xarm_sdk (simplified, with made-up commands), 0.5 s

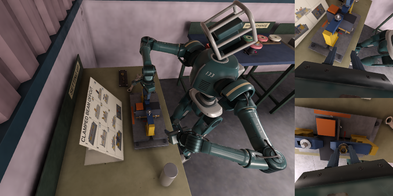R 429 -86 166, -1 0 -100, 10 -100 0, 29. L 408 206 185, -1 -72 -69, -100 1 0, 44. Base. Camera 712 516 896, -29 -60 -75, -92 38 5
right.set_servo_cartesian([428.5, -86.3, 166.1, -179.9, 0.4, 5.7])
right.set_gripper_position(227)
left.set_servo_cartesian([408.5, 206.3, 184.9, 179.7, -46.0, -90.1])
left.set_gripper_position(342)
base.move(0.0, 0.0, 0.0)

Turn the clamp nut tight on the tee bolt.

right.set_servo_cartesian([428.3, -86.2, 166.1, -179.9, -0.2, 67.3])
left.set_servo_cartesian([408.7, 206.4, 184.8, 179.7, -46.0, -90.1])
base.move(0.1, 0.2, 0.0)
